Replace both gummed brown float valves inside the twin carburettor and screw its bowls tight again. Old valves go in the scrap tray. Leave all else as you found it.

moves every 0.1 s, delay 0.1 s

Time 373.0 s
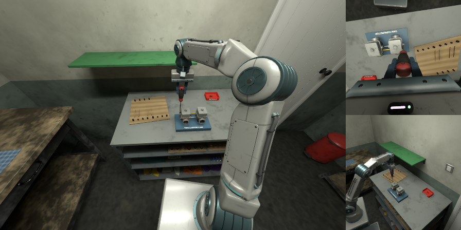C547 R513602384500600501402500520031e549537303

R500501500500557500500
R500502500500557500500
R500502500500558500500
R500501500500558500500e493500500
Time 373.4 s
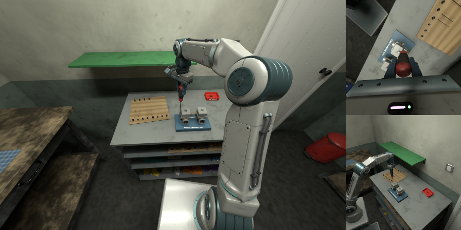C547 R513602384501600501450500587031e543536302

R500501500500557500500
R500501502499557500500
R500501500500557500500
R500501500500557500500
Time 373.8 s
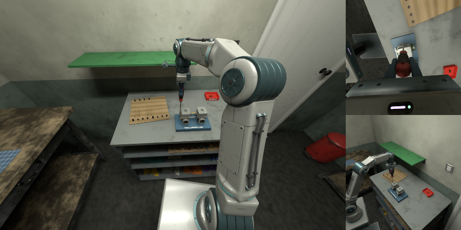C547 R513602385502600499532500595031e540536302

R500501500500557500500
R500501500500553500500
R500497499
R500493500500500500500
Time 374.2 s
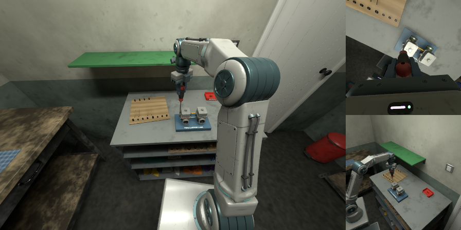C547 R513602385501600499584500555031e537536301

R500493500500472500500
R500497500500453500500e509501502
R500499499500445500500
R501499499500444500500
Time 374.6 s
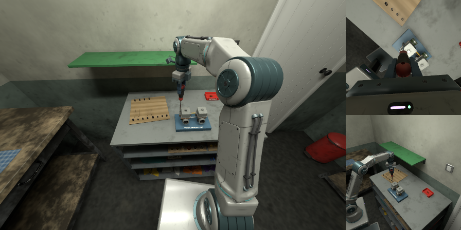C547 R513600385502600499550500587031e539536301

R500500499500444500500
R500500499500443500500
R500500501499443500500
R501500501499443500500e512502504
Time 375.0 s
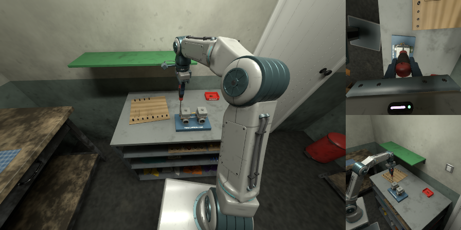C547 R513600384502600500469500595031e542536301

R500500499500443500500
R500499499500444500500
R500499499500444500500
R500500500500443500500
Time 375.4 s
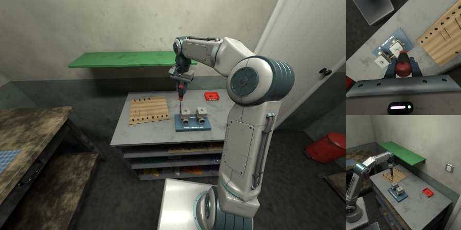C547 R513600384501600501405500532031e547537303

R501500499500443500500e514504504
R501499499500443500500
R501500500500443500500
R500500500500443500500
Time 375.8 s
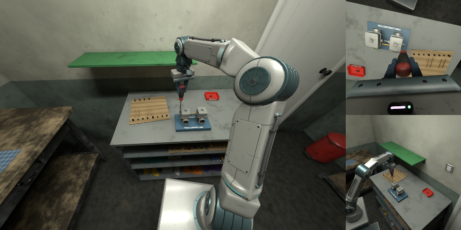C547 R513600384500600501409500460031e552538304

R500500500500443500500
R501499500500444500500e515509509
R501500500500444500500
R501500500500443500500
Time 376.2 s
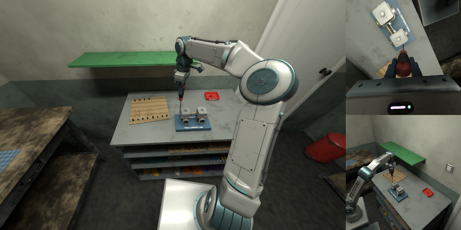C547 R513600384499600500468500405031e557541307

R500500500500443500500
R500500500500443500500
R500500500500443500500e514514513
R500499500500443500500
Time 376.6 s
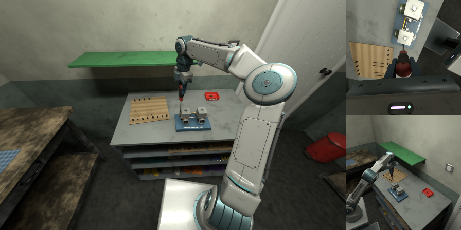C547 R513600384499600499550500413031e562545311

R500500500500444500500
R500500500500444500500
R500500500500443500500
R500500500500443500500e510516514
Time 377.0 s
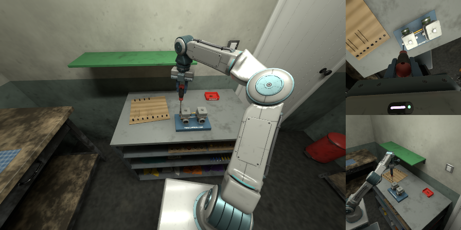C547 R513600384500600498598500479031e567551316

R500500500500443500500
R499500500500447500500
R499501499500467500500
R499503499500488500500
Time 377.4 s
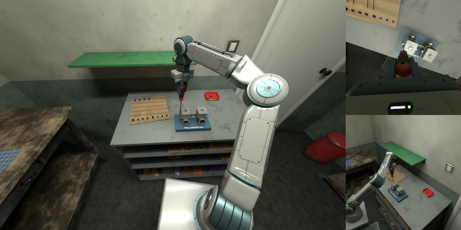C547 R513601384501600499584500554031e571557321

R500504500
R500504500
R500502501
R499501502
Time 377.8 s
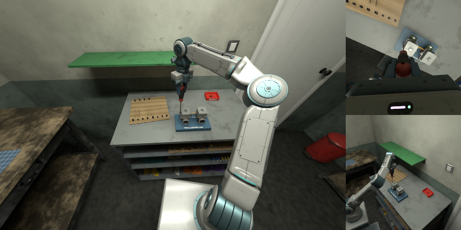C547 R513602384501600499582500557031e572558322

R498501503
R497501504500499500500
R497501504
R497501504
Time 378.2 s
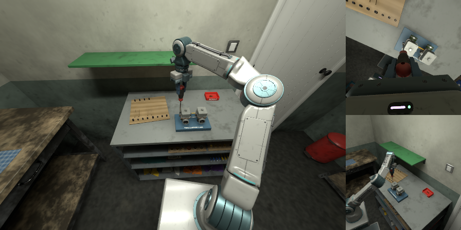C547 R512602385502600497581500558031e570559323

R498501504
R498501504
R500502500
R502503496
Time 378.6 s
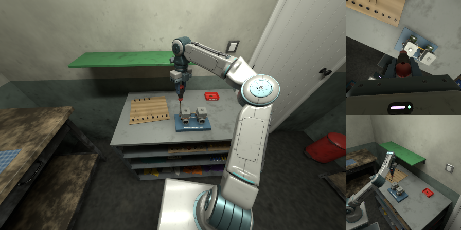C547 R512602386503600496581500558031e569559324

R503501496
hold
hold
hold
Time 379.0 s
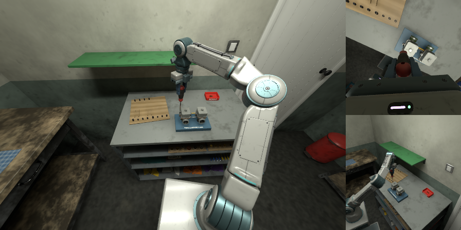C547 R512602385501600499581500558031e571558322

R501501500500524500500e499497497
R501501500500548500500
R502501502499558500500
R502501501499558500500
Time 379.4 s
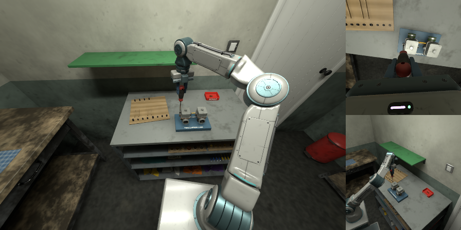C547 R513602385500600499598500517031e570556320

R500501501499558499500e491486489
R500501499500558499500
R500501498500557499500
R501501498500557500500
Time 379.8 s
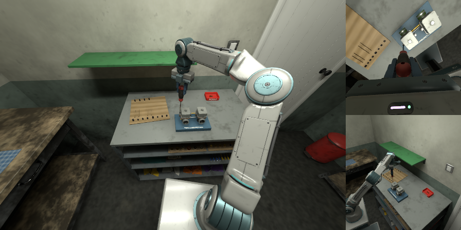C547 R513603385499600499578500437031e566550315

R501501500499558500500e489489489
R500501499499558500500
R500502499499557500500
R500502498500557500500
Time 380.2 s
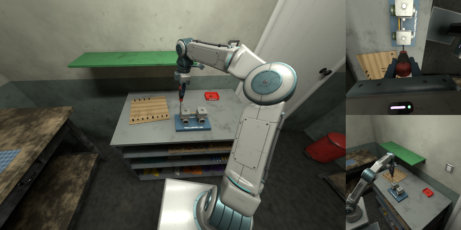C547 R514602385498600500493500400031e560543309

R499502499499558500500e487492492
R497502500499558499500
R499502500499557500500
R498502499500557500500
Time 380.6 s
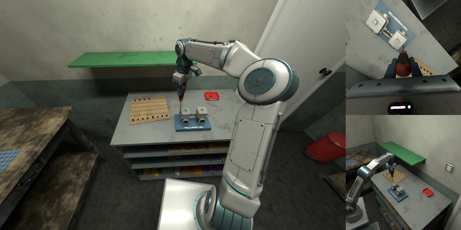C547 R513602384499600501427500431031e555540306

R498502500500558500500
R498502500500558500500e489496496
R498502500500557500500
R498502501500557500500
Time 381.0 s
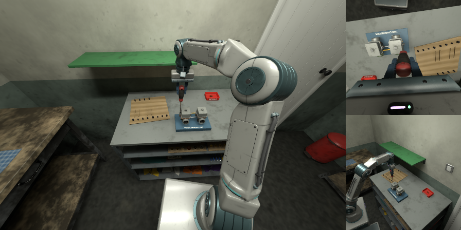C547 R513602384501600501400501509031e549538303

R498502501500558500500
R499502502500558500500
R499502500501557500500
R499502500501557500500e493499498
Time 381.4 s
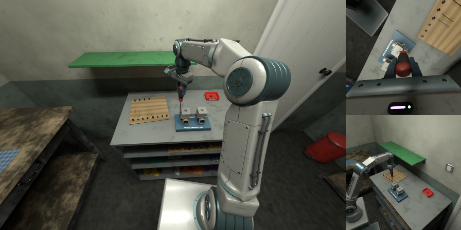C547 R513602384502600500450501587031e543536302

R500502502500558500500
R500502502500558500500
R501502502500557500500
R500502502500557499500
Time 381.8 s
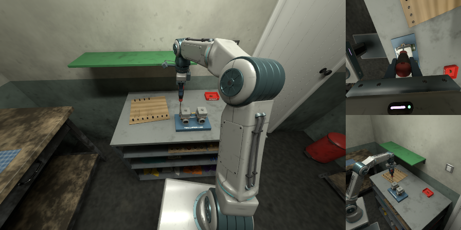C547 R513602385501600499532501595031e540536302

R501502501500558500500
R500501501500553499500
R500497500
R499493501500500499500
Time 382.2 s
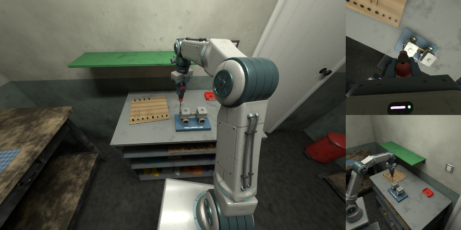C547 R513602385501600498584500554031e537536302

R500493500500472500500
R500497499500453500500e510499501
R499500499500445500500
R499500499500444500500
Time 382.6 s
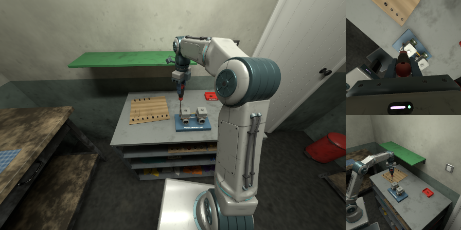C547 R513601385502600499542500591031e539536302

R501500499500443501500
R502499499500443501500
R501499498500444500500
R500500499500444500500
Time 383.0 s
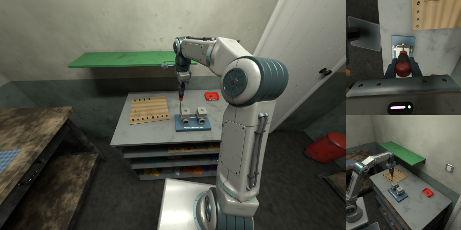C547 R513601385501600500470500596031e542536302

R500500499500443500500e511503502
R502500499500443500500
R501499499500443500500
R500499500500443500500
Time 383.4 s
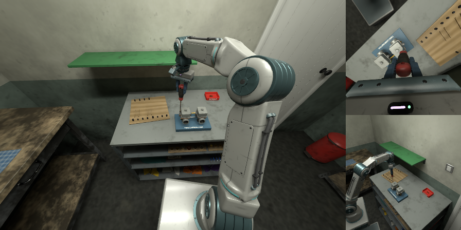C547 R513600384500600501409500542031e546537302

R501500500500443500500e513503505
R502500500500443500500
R501500500500444500500
R500500501500444500500
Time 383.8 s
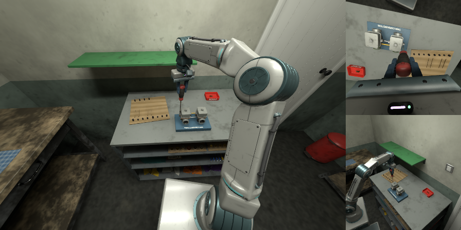C547 R513601384499600501413500451031e552538304

R501500502500443500500e515508509
R501499501500443500500
R500500501500443500500
R499500501500443500500
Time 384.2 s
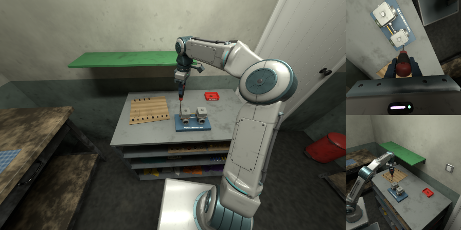C547 R513601385499600500468499405031e557541307

R500500501500443500500e514512511
R500500501500444500500
R499500501500444500500
R498500500500443500500
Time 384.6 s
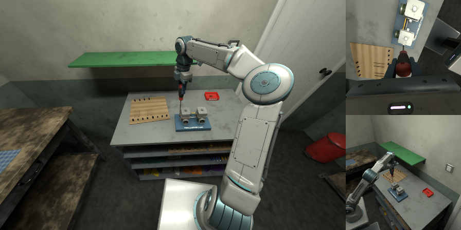C547 R513601385499600499558499418031e563547313

R500500501500443501500e513515512
R501499500500443501500
R500500500500443500500
R498500500500443500500
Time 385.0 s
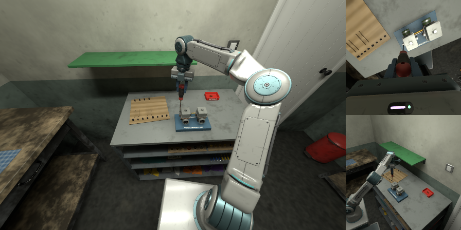C547 R513601385500600498599500489031e567553318

R498500500500444500500e508516513
R499500500500448500500
R499502500500466500500
R499503499
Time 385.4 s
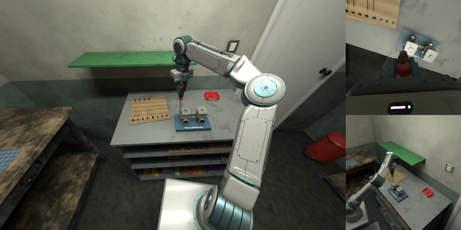C547 R512601385501600498583500555031e570558322

R500504500
R501503500
R501502499500500500500
R501501497
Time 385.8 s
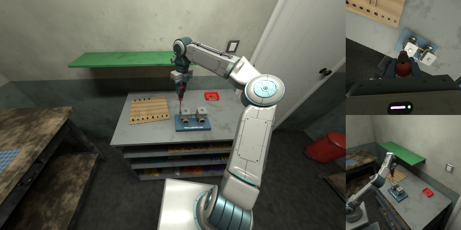C547 R512602385501600498582500557031e570559322

R502501497
R503501497
R503501496
R502501496
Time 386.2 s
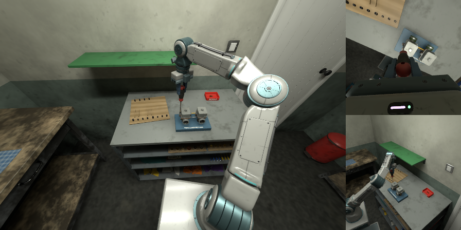C547 R513602384500600499582500557031e572558321

R502501496
hold
R500502500
R498503503
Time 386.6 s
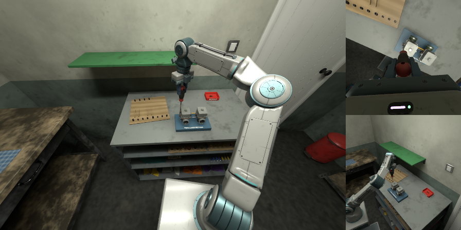C547 R513602384500600500582500557031e573558320

R498503503
R499501502
hold
hold
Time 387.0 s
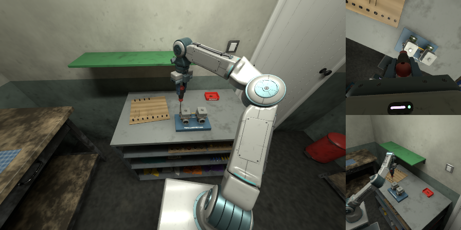C547 R512603385501600498582500557031e571558322

R500501500500524500500
R501501500500547500500e496490492
R501501500500557500500
R501501500500558500500
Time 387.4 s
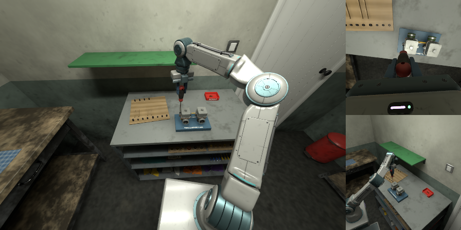C547 R513603385500600498599500517031e570556320

R501501500500558500500
R501501499500557500500
R501501499500557500500e490487489
R499501499500557499500
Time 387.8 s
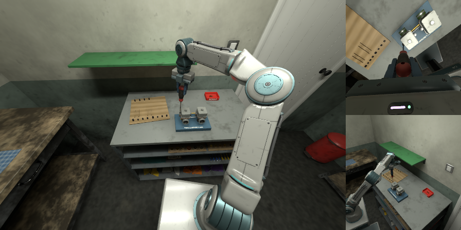C547 R513603385498600499577500437031e566549315

R498501499500558499500
R500501499500558500500
R500501500500557500500e489490491
R500502501499557500500
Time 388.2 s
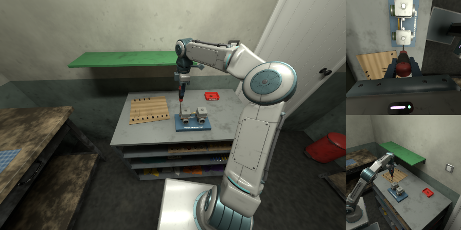C547 R513603384499600500493500400031e559543309

R500502501499558500500
R500501499500558500500
R500501499500557500500
R499501499500557500500
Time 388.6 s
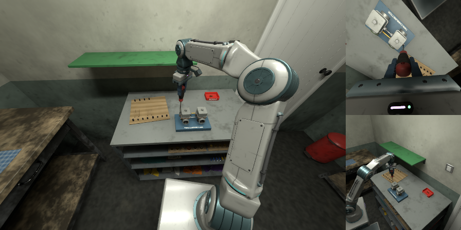C547 R514603384499600501427499432031e555540306

R498502500500558499500e488496495
R497502500500558499500
R499502500500557500500
R501502500500557501500
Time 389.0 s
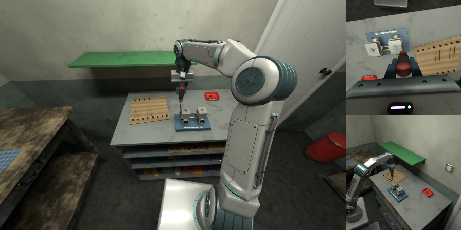C547 R513603384501600501400501510031e549537303

R499502501500558500500
R499502502499558500500
R500502502499557500500
R500502501500557500500e493500500
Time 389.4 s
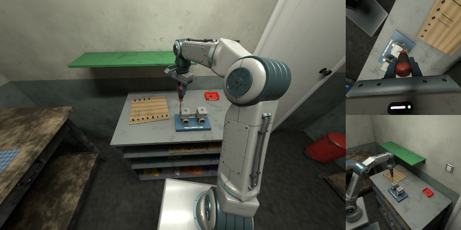C547 R513603385501600500450501587031e543536302

R499502501500558499500
R499502501500558499500
R500502501500557500500
R501502501500557500500
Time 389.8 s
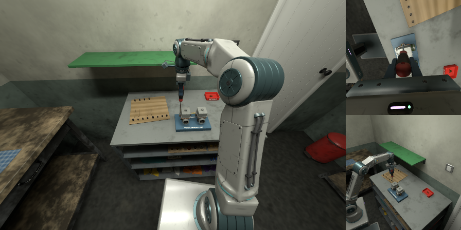C547 R513603385502600499522500597031e540536302

R501502501500558500500
R501501500500553500500
R501497500500529500500
R498493500500500499500
